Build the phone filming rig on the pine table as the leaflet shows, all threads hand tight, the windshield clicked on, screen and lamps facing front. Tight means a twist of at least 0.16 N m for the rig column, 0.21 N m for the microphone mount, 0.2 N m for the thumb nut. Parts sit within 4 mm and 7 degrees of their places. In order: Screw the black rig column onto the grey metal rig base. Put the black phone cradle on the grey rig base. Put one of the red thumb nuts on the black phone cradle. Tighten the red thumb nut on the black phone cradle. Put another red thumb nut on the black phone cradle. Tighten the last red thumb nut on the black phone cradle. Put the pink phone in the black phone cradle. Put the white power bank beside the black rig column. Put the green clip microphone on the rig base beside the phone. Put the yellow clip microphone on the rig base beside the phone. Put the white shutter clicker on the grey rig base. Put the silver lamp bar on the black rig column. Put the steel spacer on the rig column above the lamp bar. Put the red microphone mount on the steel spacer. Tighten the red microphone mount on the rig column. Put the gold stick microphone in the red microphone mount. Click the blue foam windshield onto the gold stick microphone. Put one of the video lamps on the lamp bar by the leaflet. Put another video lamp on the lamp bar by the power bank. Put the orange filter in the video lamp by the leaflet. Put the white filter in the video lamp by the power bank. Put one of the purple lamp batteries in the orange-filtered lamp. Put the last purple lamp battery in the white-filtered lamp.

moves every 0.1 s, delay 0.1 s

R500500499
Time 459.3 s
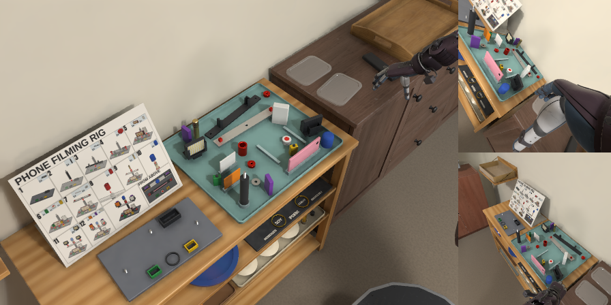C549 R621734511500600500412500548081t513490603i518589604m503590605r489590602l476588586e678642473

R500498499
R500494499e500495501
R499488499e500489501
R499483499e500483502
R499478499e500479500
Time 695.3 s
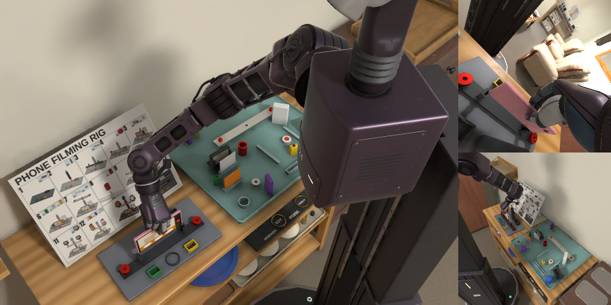C549 R450763411477597493558508419003t513532604i521547605m506548605r492536547l482535543e496683450

hold
R501499499
R501500500499500500500t504517494
R502502500
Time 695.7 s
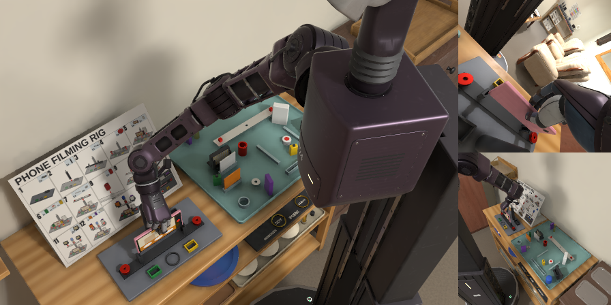C549 R450763412477597493558508419003t513532604i521547605m506548605r492536547l482535543e496683450

R501503500499500500500
R501504499
R500505499
R501505499
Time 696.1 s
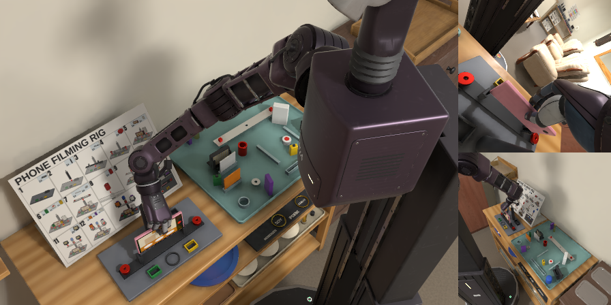C549 R450765412477597492558507419004t514531605i521548605m506548605r492536547l482535543e496683449

R501505499
R501503499
R501502500
R502498500
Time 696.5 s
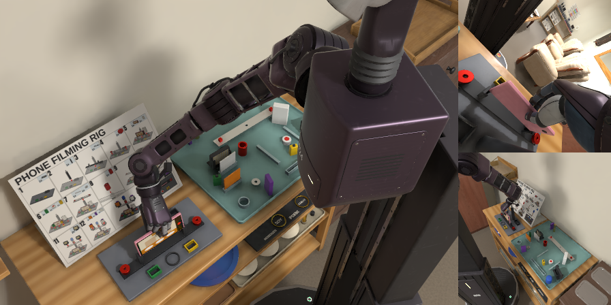C549 R450767411477597492558507419004t514531605i521547605m506548605r492536547l482535543e496684447

hold
hold
hold
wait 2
R501498500
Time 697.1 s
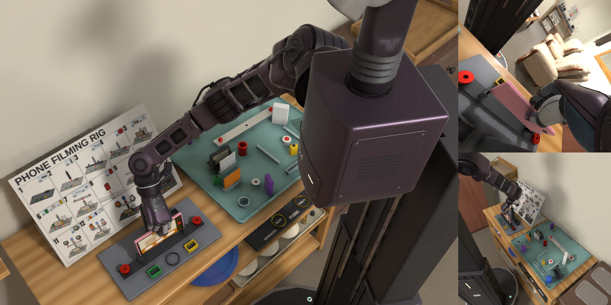C549 R450766411477597492558507419004t514531605i521547605m506548605r492536547l482535543e496684447

R501496500
R501493500
R501491499
Rt502518493
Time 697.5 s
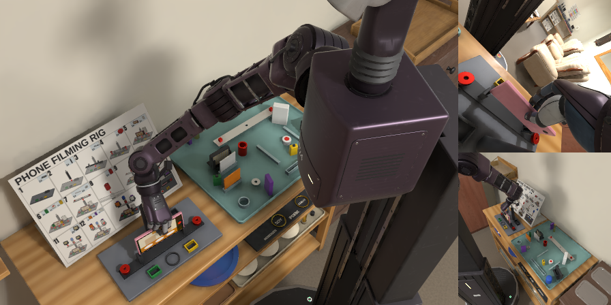C549 R450765412477597492558507419004t514531605i521547605m506548605r492536547l482535543e496684448

hold
hold
hold
hold
R500499499500499500500
